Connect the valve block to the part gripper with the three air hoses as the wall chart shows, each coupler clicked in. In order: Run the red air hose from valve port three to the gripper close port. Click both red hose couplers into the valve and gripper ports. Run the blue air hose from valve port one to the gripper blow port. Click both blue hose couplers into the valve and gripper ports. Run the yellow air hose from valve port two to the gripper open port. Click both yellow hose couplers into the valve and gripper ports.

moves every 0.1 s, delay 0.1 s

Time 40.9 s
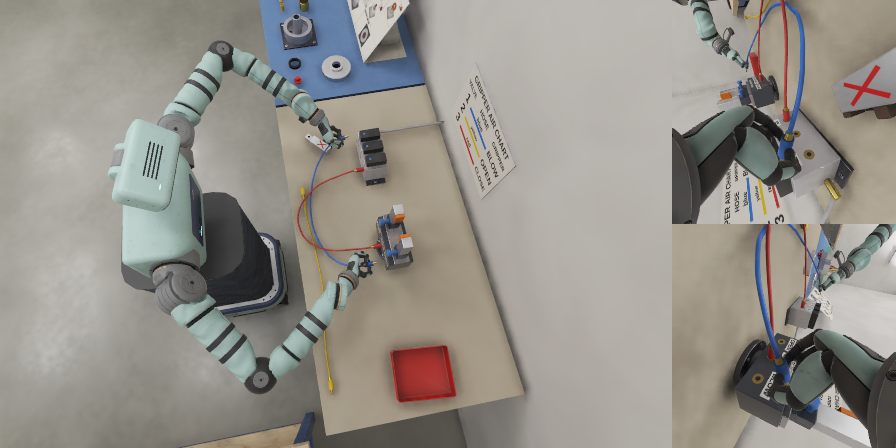C571 R527783311579559514482500598005t514526590i515550592m506537555e448751229 L505784428578561515481500598005t515474590i515451592m506463553e405725467

R498499499
L499498499
L499498499
hold
R500500500500499502500 L499499499500501502500
R501502501499499505500 L501501499499501504500
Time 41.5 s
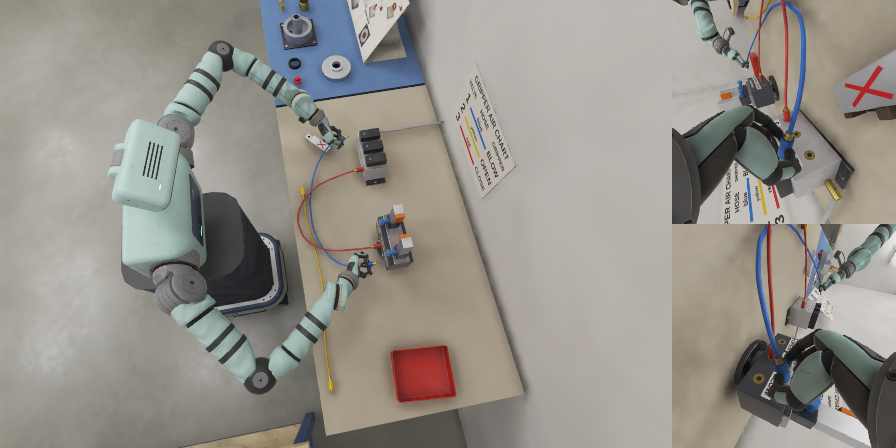C571 R527784311579560515482500598005t514526590i516550592m506538556e449751229 L505784428578561515482500598005t515474590i515451591m506463553e406724467

R501504501499500506500 L502504499498501506500
R502505502499500507500 L503506499498501507500e510505496
R503505503498499509500 L503506498499501508500e512505495
R502506503498499510500 L504507498498502509500e515503493
R502506503498499510500i500496498 L504506499498502510500e516503492
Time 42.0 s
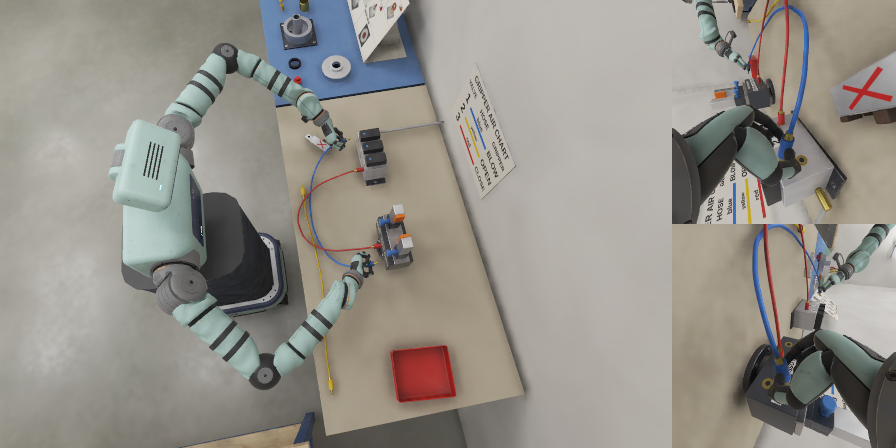C571 R529787312569571514480500598005t514526590i516550592m506538556e453751233 L507788427570571511484501599005t515474590i515451591m506463553e411726465

R503507503498499510500 L503506498498502509500e515504492
R503507503498500510500t501503499 L503506498498501508500e515504492
R503505502499500508500 L504506498499501507500
R503504502499500506500 L504505499499501506500
R504504502499500506500 L505504500499501505500
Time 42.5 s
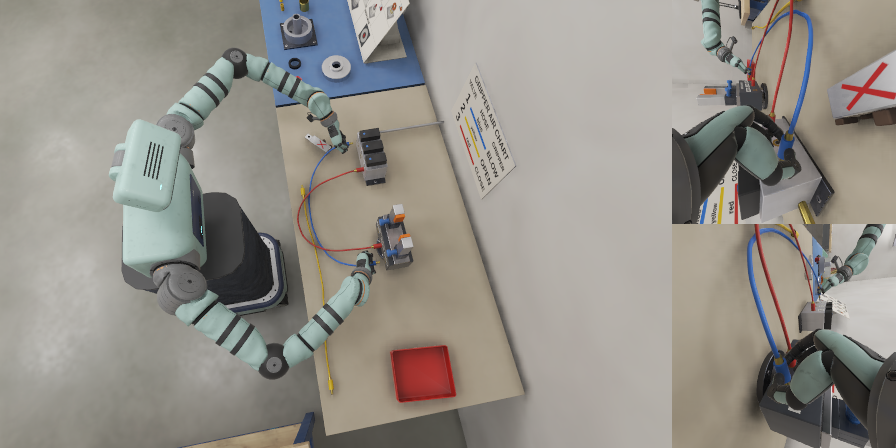C571 R531792314556582512480499598006t515526590i515550592m506538556e458751239 L509792426558581506487502599005t515474590i515451591m506463553e418727461

R505503502499500504500 L505503500499501504500
R505502501 L505501500
R504501500 L504500501
R501499500500500500500
hold
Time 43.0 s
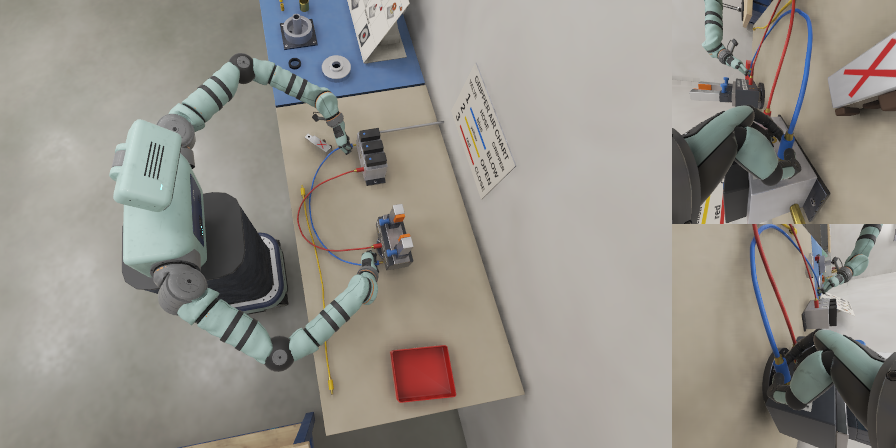C571 R533795314552585511480499598006t515526590i515550592m506538556e460751243 L512795426554584504488502599005t515474590i515451591m506463553e421729459

hold
hold
R499498500
R499497500
hold
R499498500
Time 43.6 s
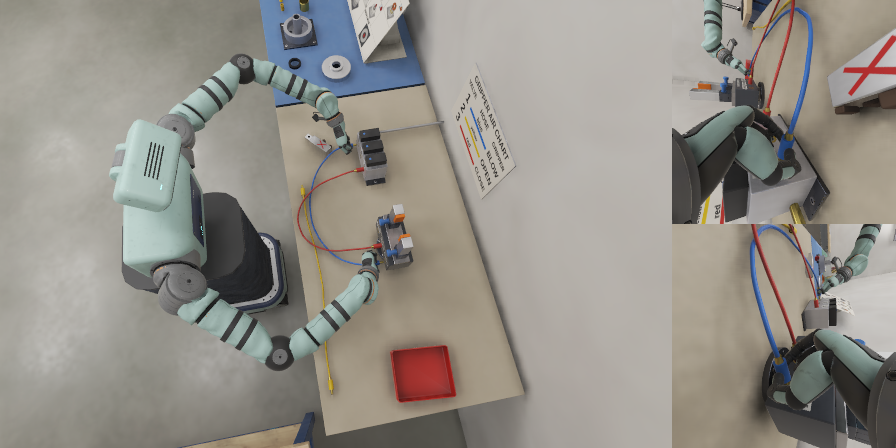C571 R533794315552585512480499598006t515526590i515550592m506538556e460751243 L512795426554584505488502599005t515474590i515451591m506463553e421729459

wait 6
R500498500 L500498500
R501497501
R501498502 L501498500
R501499502 L502499499
R502499502 L503499498
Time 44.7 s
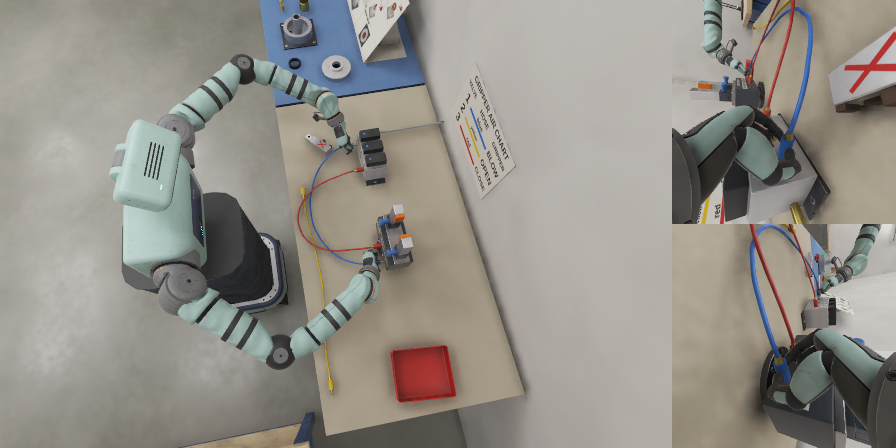C571 R534794315552585512480499598006t515526590i515550592m506538556e461752244 L513795426554584505488502599005t515474590i515451591m506463553e422729458

R502499502 L503499498
R501499501t499503500 L502499499
R501499501 L502499500
R501499500
hold
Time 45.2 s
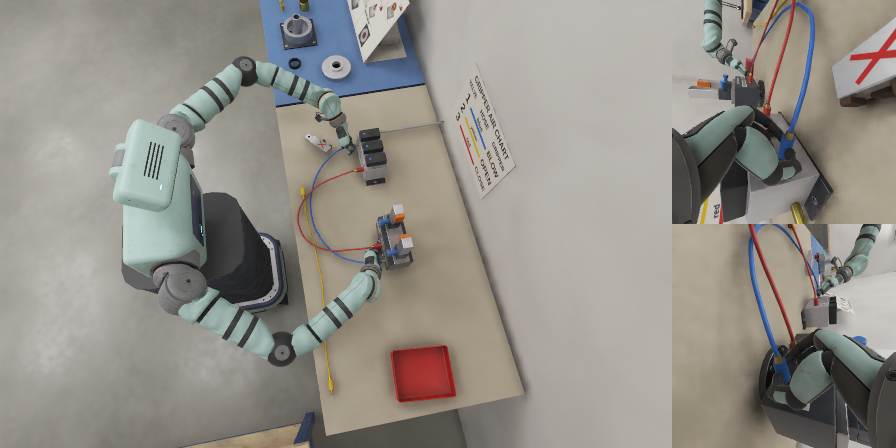C571 R535794316552585512480499598006t515525591i515550592m506538556e461752246 L515795426554584504488503599005t516474590i515451591m506463553e423730457

Rt499504498i501495497
Rt499505498i501494497m500500499
Rt499507497i501493496 Lt498493497i501507496
R501498499500498500500t499511495i502489494 L501497500500502500500t499488495i502512493m500500501
R503497499500496500500t500516492i503485490m500500499 L503497501500504500500t500485493i503514491
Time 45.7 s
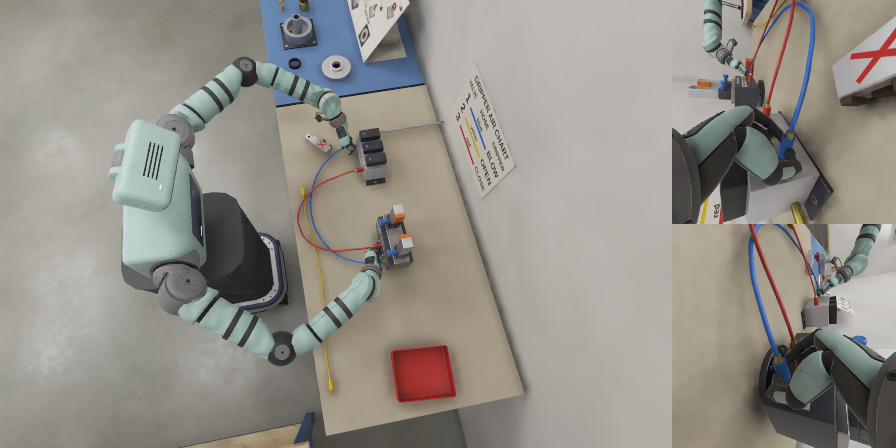C571 R536795316552585512479499598005t515526590i515549591m506538555e461752246 L515795426554584504488502599005t516474590i515451591m506463553e424731457

R505497500500496500500 L505498501500504500500
R506498500500496500500m500500499 L506498500500503500500t499484492i501515491
R507499500500497500500t500516492m500500499 L506499500500503500500m500500499
R505499501500498500500 L505499500
R504498501 L505498500501501499500
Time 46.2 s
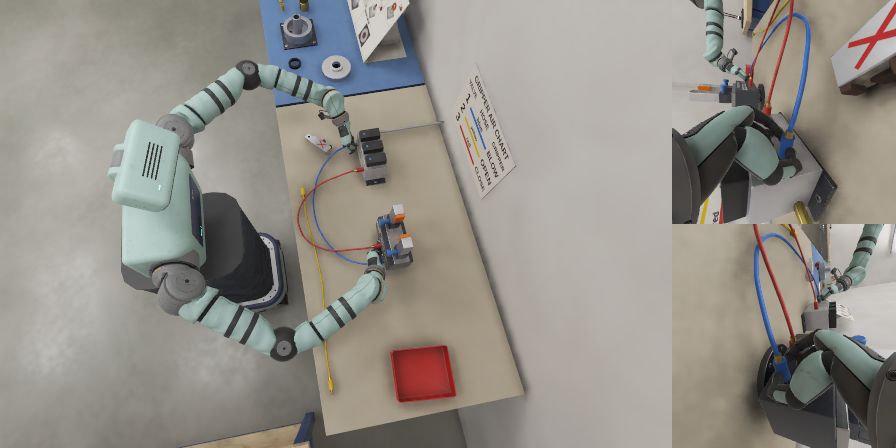C571 R537794316550585515473499596004t516526590i516549591m506538553e463753250 L516795427554584501494503600005t517474590i516452591m505463553e426732455

hold
L504499500500501500500
hold
hold
R501499500500500499500t499514493i502486492 L501498499501499499500t499486494i502513492
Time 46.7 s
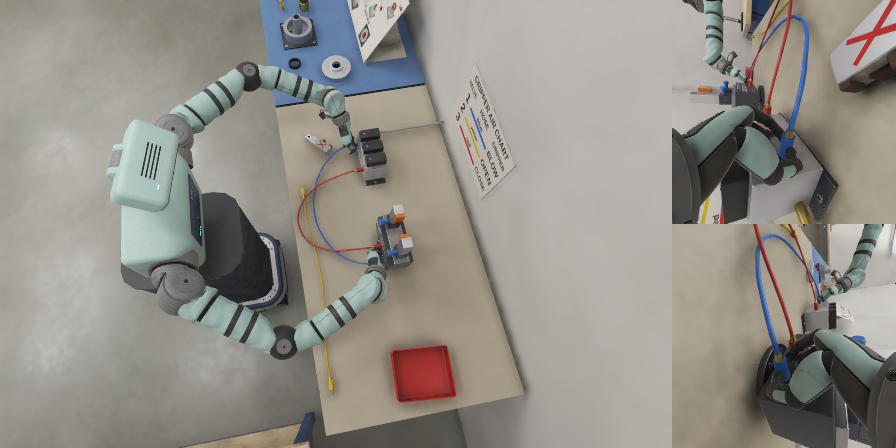C571 R538794316550585515472499596004t517526590i516549591m506538553e463753250 L517795427554584500496503600005t518474590i516452591m506463552e427733454

R499499500500501498500t499507497i500493497 L499498499501498498500t499493498i501507497
R498499499501502497500t500499500i501500500 L498498499501497498500t500501500i501500500
R498498499501503497500i500501500 L498498499501496498500i500499500
R496499498500503497500t500498500i500502500 L496498499501496498500t500502500i500498500
R492499498500503496500t500498500i500502500 L492498498501495497500t500502500i500498500
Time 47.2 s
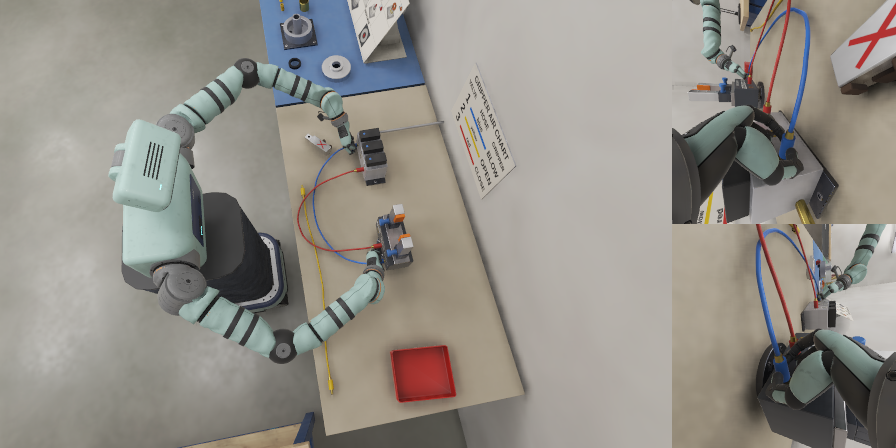C571 R537794316555583514476500597007t517525590i516550591m506538553e461753246 L516795426557582505490501599007t518476591i516450592m506463552e423731457

R488499497501504495500t500495501i501503500 L487498498501495497500t500504501i500497500
R485498496501504496500t500496500i501504499 L485498497501496497500t498504500i499493500m500501504
R487497497501502497500t499499500i499504500m500499502 L488498497501497498500t497501500i498495500m500502506
R492498498m500499504 L492498499500498499500m500501507
R496499499500501500500m500499506 Lm500500505
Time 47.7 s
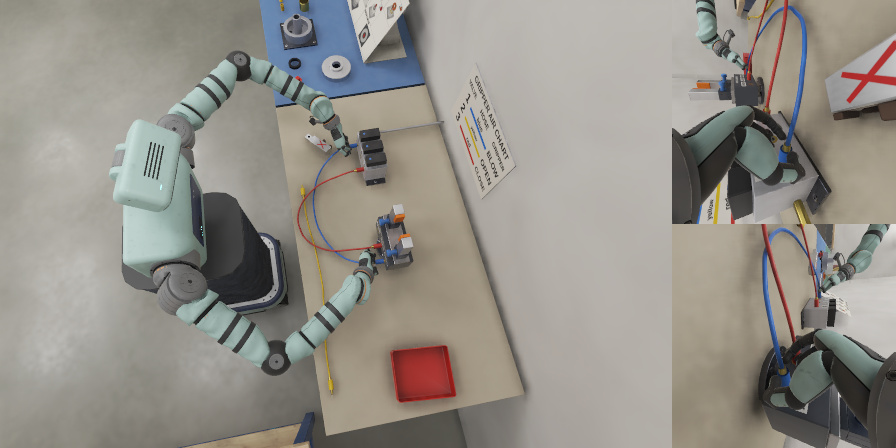C571 R532794315561578512481500598013t516521591i516555591m506537554e457753239 L511794426560579511482500598013t515480591i515444592m506464557e418727461

Rt499501500i499501500m500500505 L499499500t499499500m500499504
R499499500m500500505
L498498499
Rt499503500i500497500 Lt500497500i500503500m500500501
R499498500t500505500i501495500 L499498500t500495500i500505500
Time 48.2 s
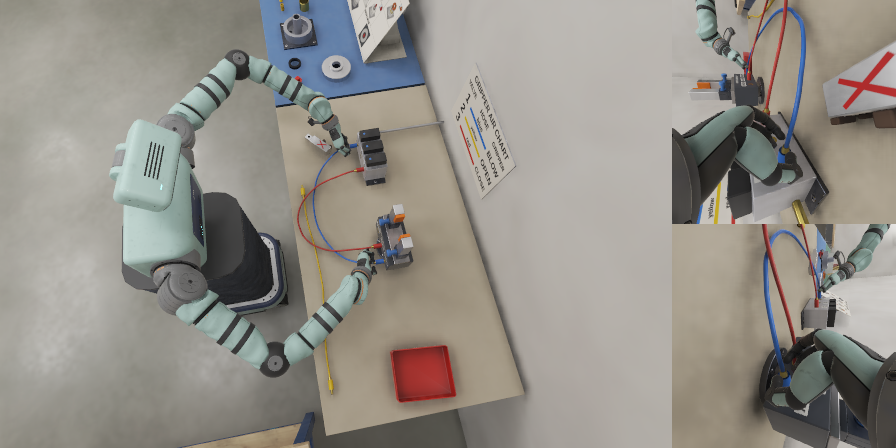C571 R531794315561578511482500598012t515522591i514556591m506536562e456753239 L510795426560579511482500598013t514478591i514443592m506463562e417727461

R500498500t500505500 L500498500
R501499500i500495500 L501498500i501505500
Ri500495500 L501498500i501505500
R500498500t500501500 Lt501498500i501505500
R500498500t500502500i501495500 L500498500t500498500i500505500
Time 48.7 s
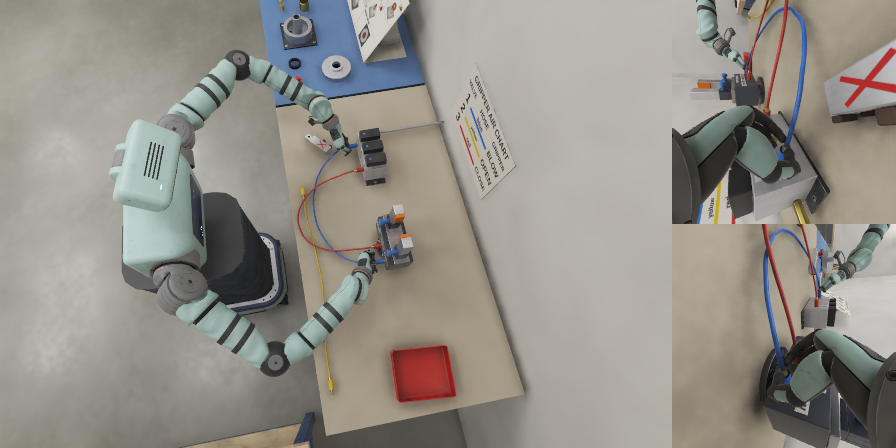C571 R532794315561579511482500598003t515527591i515549591m506536562e457753239 L511794426560579511482500598004t514473591i515451592m506464562e418727461

R500498500t500502500i501495500 L500498500t500497500i500505500
R500498500t500504500 L500498500t500496499i501505499
R501498500t499504500i500495500 L501499500t500496500i501505499
R502499500t499505500i500495499 L502499500t500495500i501505499
R504500501i500499500 L504499501i500501500
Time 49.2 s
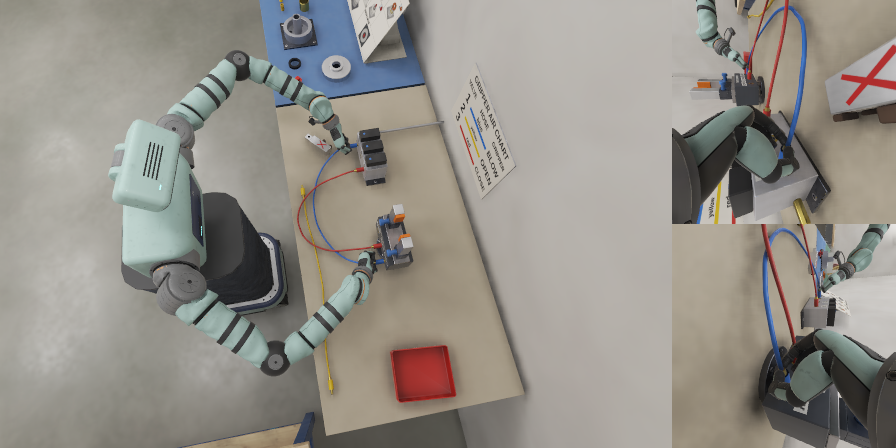C571 R532794315561579511482500598000t515529591i516545592m506536562e457753240 L511794426560579511482500598000t515471591i516456592m506464562e418728461

R507500501t500506497i501495497 L507500501t500494497i501505497
R510501501t501515491i503487491m500500498 L510501502t501486491i503514490m500500498
R512501502t503522485i505480484m500500497 L512502503t502479485i504520483m500500497
R513501502t503523484i505479483 L512502503t502477484i504521482
R513502501i505480485m500500497 L512502503i505520484m500500497
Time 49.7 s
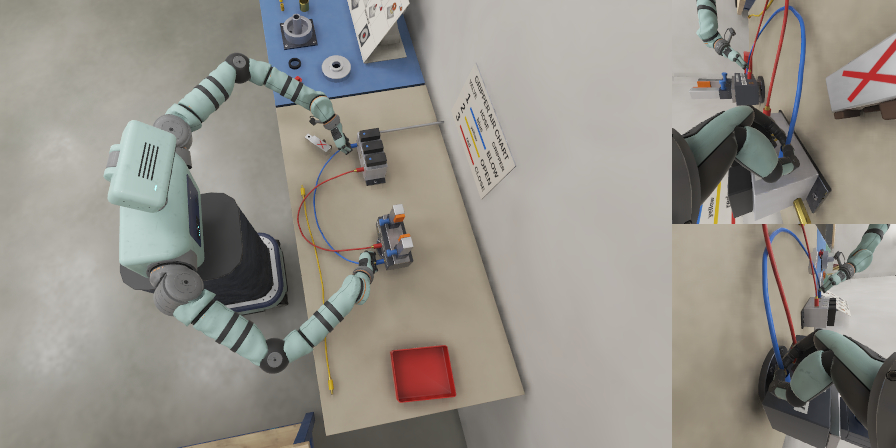C571 R533794315561578511482500598000t516530590i516544590m506536560e458754243 L512794426560579511482500598000t516469590i516456591m506463560e421730459

R510502500500500500500m500500497 Lm500500497
Rt502522486 L509501503
Rm500500497 Lm500500497
hold
R509501500m500500498 L509501503m500500497
R505500500m500501498 L505500502
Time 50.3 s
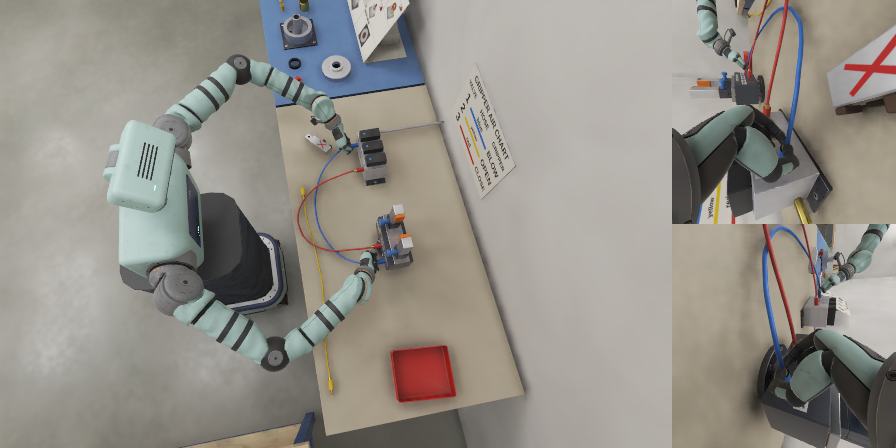C571 R534794315561578512481500598000t516531589i516544590m506537555e459754243 L513794426560579510482500598000t516469590i516456590m506463555e421730459

R500500499 L500500500m500499498
R498499499 L498499500
R496499499m500501499 L496499499
L496498499
R497498499 Lt502480486i505519485m500500499
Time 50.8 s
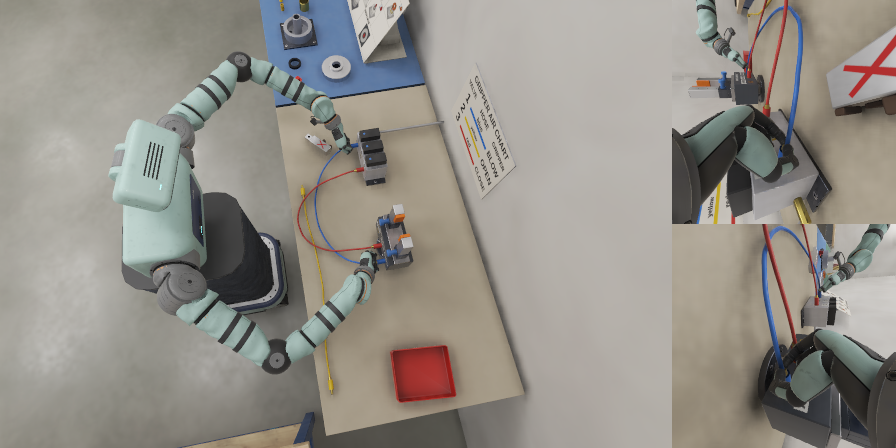C571 R534794315561578511482500598000t515531590i516544591m506538553e457753240 L513794426560579511482500598000t516469590i516456591m506462553e419728460

Rt503522484 Lt502479485i505520484
Lt502478484
Rt503522484i505480484
R499498499t502515490i503487490m500499502 L498498499t501485490i503513490m500500502
R500498500t500502497i500501498m500500505 L499498500t499498497i500498497m500501505
R499498500t499492500i499512500m499499508 Lt498509500i498487500m500502507
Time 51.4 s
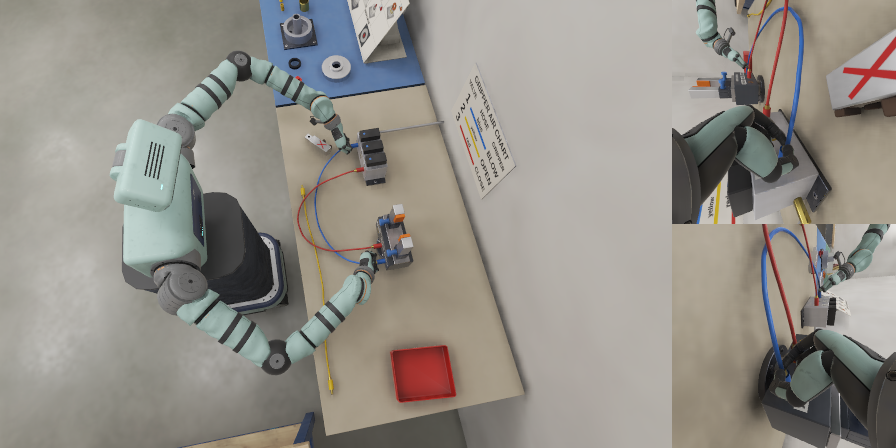C571 R534794315561578511482500598000t515531590i516545591m506538555e457753240 L512794426560579511482500598000t516469590i516455591m506463554e419728460

R499497500t499490501i498514501 L499497499t498511501i498486500
R498495500t499489501i498513501m500499504 L499495499t499512501i499487501m499500505
R498493499t499495500i499505500m500500503e502494500 L498493499t500505500i500495500m499499504
R494487499m500500502 L494487498m500499503
R489481497500501500500i500499500 L489480497500499500500t500499500i500502500
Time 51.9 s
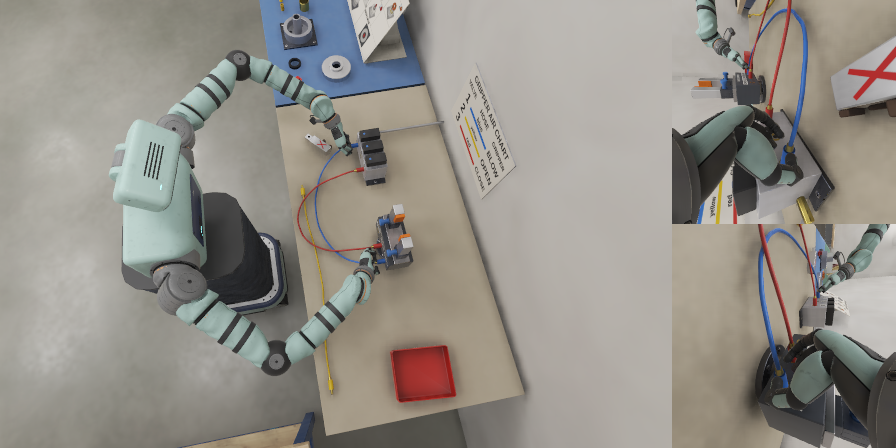C571 R533791315561578511482500598015t514520590i514559591m505537562e457751239 L511791426560579511482500598015t514480590i515441591m505464562e418726461

R484477488500505500500 L484477493500495500500
R481477479500509500500 L480478488500490500500
R482485472500513500500 L481485483500487500500
R485493468500516500500 L484493480499485501500
R487497468501517501500 L485496482499483501500e525442457
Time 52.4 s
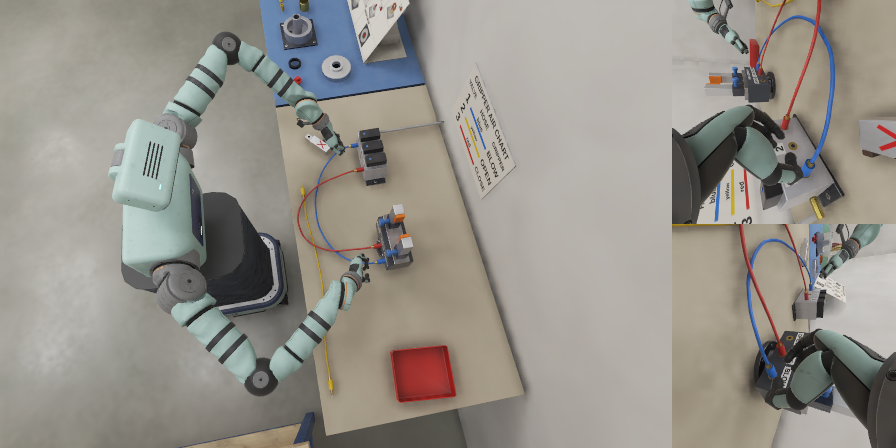C571 R524782303563578499502500600014t514521590i514558591m505537562e449741226 L502783419557579521463501593014t514479591i514443591m505463563e418702456

R488499468501518501500 L486495487500482500500e518459464
R487498468500518500500 L487497489501481501500e512477475
R486497469499517500500 L485499488500482501500e512485478
R487497469500517500500 L485499487500482501500e513489478
R488498468500518500500 L486498485500482501500e513492479
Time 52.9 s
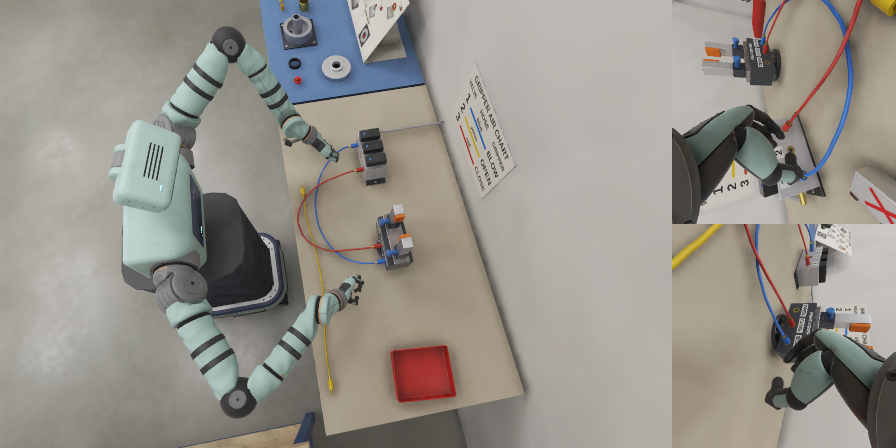C571 R517782284559578479534499594014t514521590i514558591m505537562e437735217 L495782412546580539434502575014t514479591i514443591m505463563e424688441

R488499468500518501500 L486499484500483501500e512495482
R488498468500517501500 L486498485500483501500e512499483
R488498468499517500500 L486498486500482500500e512500485
R487498468499518500500 L486499486500482500500e513504487
R487499467500518500500 L486501485500482500500e515507486
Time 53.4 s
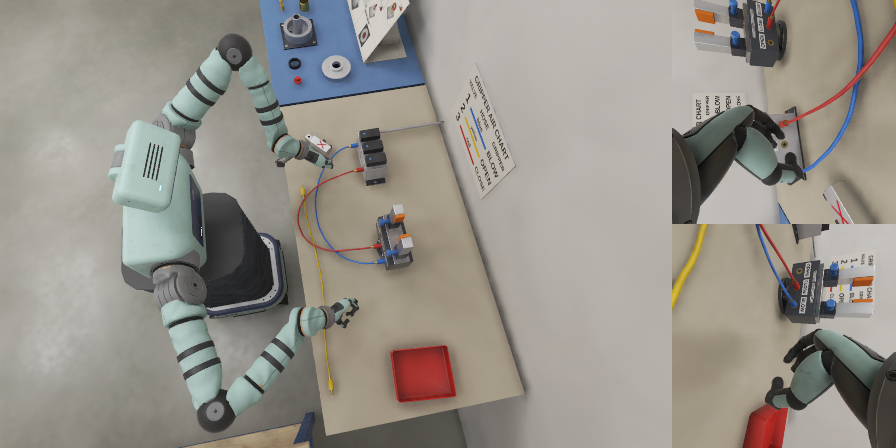C571 R510782265548579461564500577014t514521590i514558591m505537562e427727211 L487782404530580552413501549014t514479591i514443591m505463563e431687433

R487502466500518500500 L485503485500483501500e516509484
R486505464500517501500 L485505484500483501500e517509482
R486506463500517501500 L485506484500482500500e519509472
R486508462500518500500 L484509484500482500500
R485510460499518500500 L483510483500483500500
